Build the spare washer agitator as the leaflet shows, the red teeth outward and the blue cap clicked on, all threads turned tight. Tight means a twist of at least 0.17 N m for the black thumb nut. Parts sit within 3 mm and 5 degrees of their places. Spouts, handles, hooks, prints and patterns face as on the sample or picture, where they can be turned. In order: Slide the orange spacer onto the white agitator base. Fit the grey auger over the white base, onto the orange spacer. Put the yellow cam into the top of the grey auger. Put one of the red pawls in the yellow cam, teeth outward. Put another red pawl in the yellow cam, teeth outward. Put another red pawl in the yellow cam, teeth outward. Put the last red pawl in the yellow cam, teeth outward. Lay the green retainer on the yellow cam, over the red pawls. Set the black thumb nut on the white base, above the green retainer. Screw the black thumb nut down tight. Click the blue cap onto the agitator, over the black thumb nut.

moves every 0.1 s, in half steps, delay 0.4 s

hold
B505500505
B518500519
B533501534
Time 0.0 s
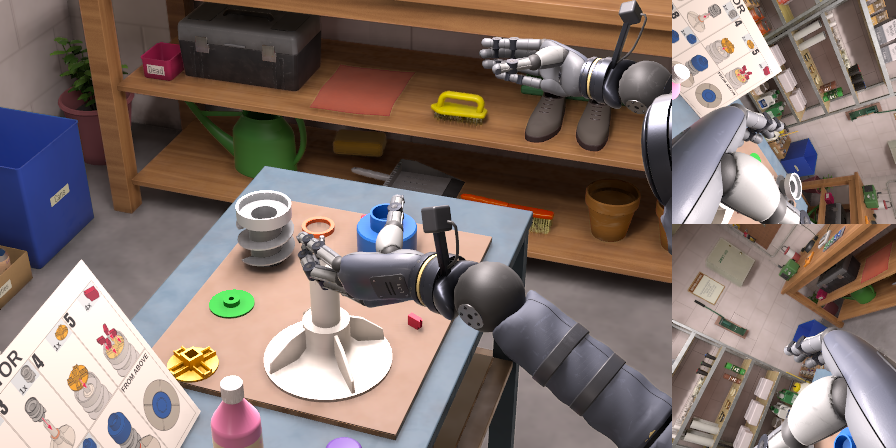C533 R554673625400497499499515599096t515488623i521606624m504606625r487607622l472604602e672698571 L500678524480498598593467518096t515512623i521394624m504394625r487393622l472396602e594700437

R488504503 L489506502 B541502542
B537501537
B523500521
hold
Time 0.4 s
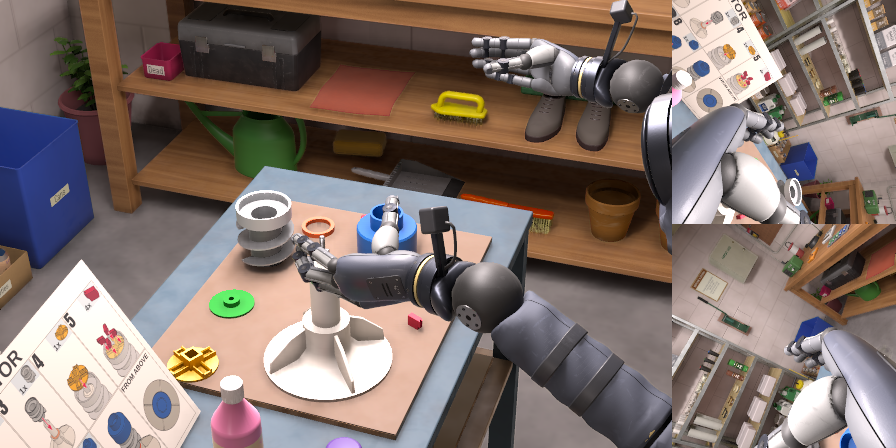C533 R548673624400496496496515599096t515488623i521606624m504606625r487607622l472604602e668698573 L497677521477497597592468521096t515512623i521394624m504394625r487393622l472396602e593700438

L519490497
hold
hold
hold
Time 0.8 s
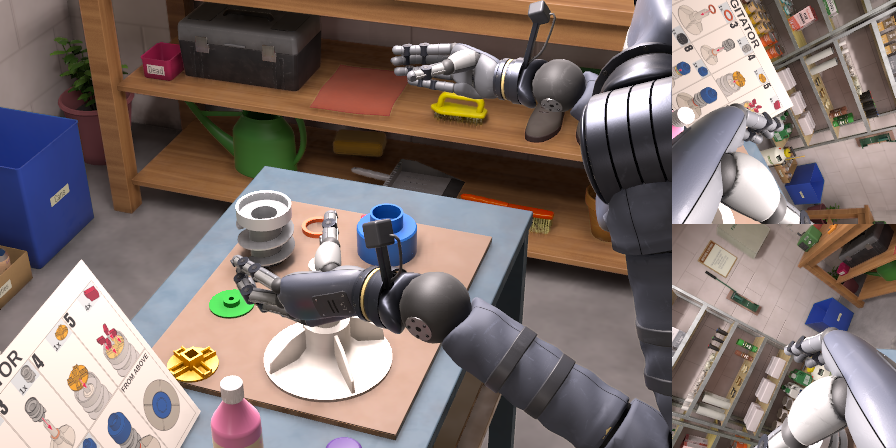C533 R523674623401498487487515598096t515488623i521606624m504606625r487607622l472604602e647698584 L482679516469498595590467529096t515512623i521394624m504394625r487393622l472396602e587700441

hold
hold
R506498499
L500500500
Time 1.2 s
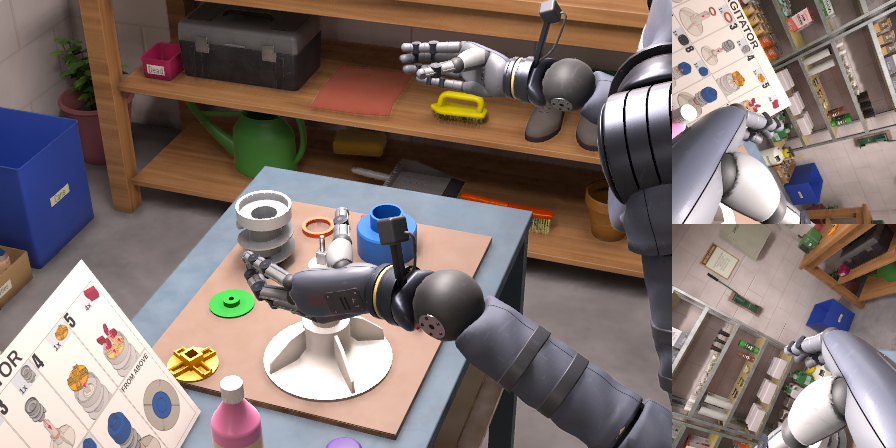C533 R525673623401497487487515598096t515488623i521606624m504606625r487607622l472604602e648698583 L484678516469498595590467529096t515512623i521394624m504394625r487393622l472396602e587700441

hold
R497504499 L498504501
R500516500e500516500 L502516499e500516500
R502534499e500534500 L502532499e500534500
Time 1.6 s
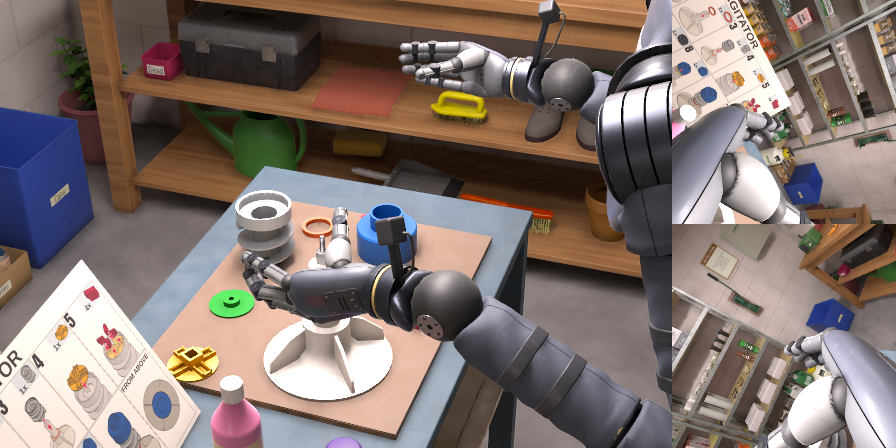C533 R526673622401497487487515598096t515488623i521606624m504606625r487607622l472604602e648698583 L484678516469497595590467529096t515512623i521394624m504394625r487393622l472396602e587700441

R501548502e501544497 L500548500e502544499
R498554501e501544493 L498554501e504542498
R500550500e500542496 L500550500e504542498
R502542499e500542500 L502542499e500542500
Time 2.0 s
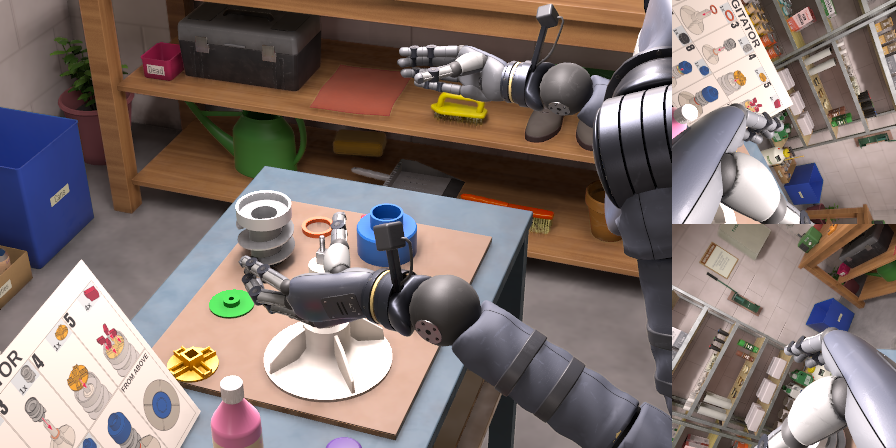C533 R525677622401497487487515598096t515488623i521606624m504606625r487607622l472604602e648701583 L484682516469498595590467529096t515512623i521394624m504394625r487393622l472396602e587704441

R502538499e498542501 L502540499e500542500
R500534500e498542505 L500534500e498544501
R498520501e497534511 L500520500e495536503
Re497516508
